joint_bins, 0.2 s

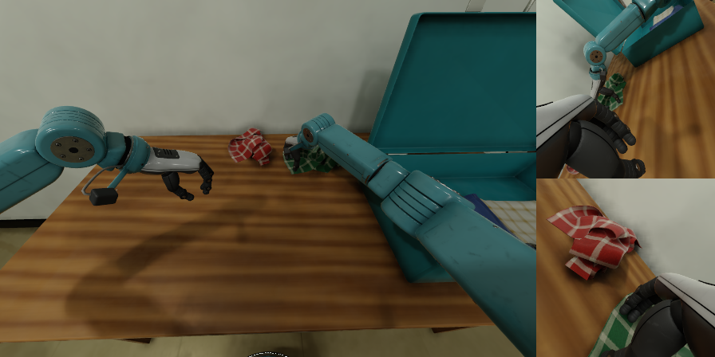R joints 82 8 -61 46 46 -56 19, 738 -89 17, 0 0 -100, 96 28 0, 51, tips 15 14 125, 21 80 125, 4 80 125. L joints 74 58 -53 123 81 -66 3, 488 164 142, 5 -7 -100, -56 83 -9, 20, tips 15 -29 124, 21 -64 125, 4 -64 125. Torso joints 184. Base. Head 0 46. Camera 204 0 478, 70 0 -72, 0 -100 0

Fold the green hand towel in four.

127 127 128 126 128 129 128 136 128 128 128 128 128 128 128 128 128 128 128 128 128 128 128 128 55 128 128 128 128 128 128 128 128 128 128 128 128 128 128 128
